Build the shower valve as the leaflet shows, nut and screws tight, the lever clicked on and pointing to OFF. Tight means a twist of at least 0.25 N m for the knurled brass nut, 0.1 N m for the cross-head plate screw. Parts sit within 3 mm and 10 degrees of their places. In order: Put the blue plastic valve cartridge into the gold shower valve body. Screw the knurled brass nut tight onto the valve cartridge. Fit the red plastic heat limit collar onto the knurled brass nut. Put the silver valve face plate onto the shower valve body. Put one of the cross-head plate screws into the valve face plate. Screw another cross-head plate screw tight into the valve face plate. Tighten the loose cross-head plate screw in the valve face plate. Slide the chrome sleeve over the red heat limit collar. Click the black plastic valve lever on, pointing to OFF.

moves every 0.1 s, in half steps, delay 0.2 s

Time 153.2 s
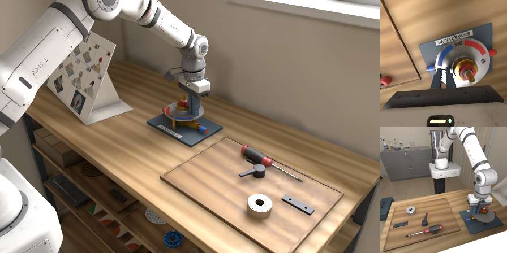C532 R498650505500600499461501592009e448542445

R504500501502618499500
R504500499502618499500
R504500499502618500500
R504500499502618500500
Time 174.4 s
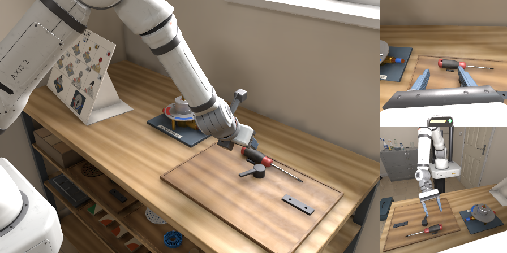C532 R534645457540570560583501444070e461527404

R526508470500506498500
R518506480500504498500
R509504488
hold
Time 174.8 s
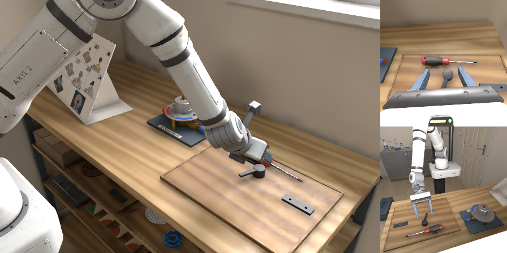C532 R542648447544569557579500438070e466530400

hold
hold
hold
R504516507500500500476
R509532513
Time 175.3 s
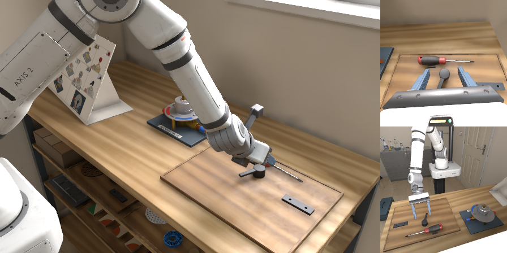C532 R543649446545569557578500438070e466530399

R510542511500500502500
R505538505
R500530500
R500522500
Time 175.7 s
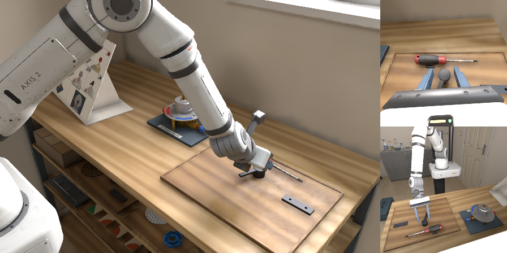C532 R545656448545569556578500438047e469535401

R500512500
hold
hold
R500500500500500500460
